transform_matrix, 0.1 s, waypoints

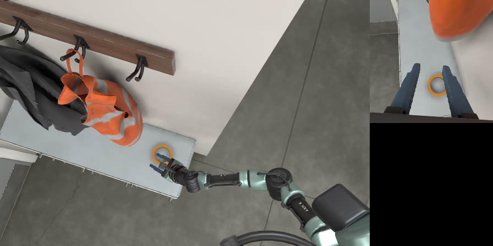R 554 318 304, 59 37 -72, 53 -85 0, 40. Camera 397 261 1689, 17 -9 -98, -45 -89 0
matrix: 0.610 0.527 0.591 0.554 0.376 -0.850 0.369 0.318 0.697 -0.003 -0.717 0.304; gripper: 0.040

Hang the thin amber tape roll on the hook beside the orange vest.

matrix: 0.610 0.520 0.598 0.554 0.368 -0.854 0.366 0.318 0.701 -0.003 -0.713 0.278
